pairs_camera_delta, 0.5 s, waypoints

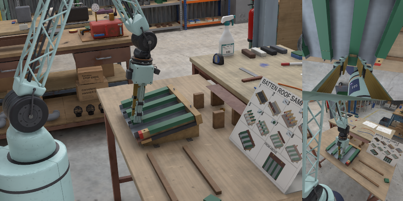R -65 65 1735, -11 94 34, 27 35 -90, 36. Base. Camera 816, -6 -92 -38

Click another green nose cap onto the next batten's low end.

position x=+6 y=+18 z=+9 grip=-10 | base forward=+0 left=+0 turn_left=+0.0
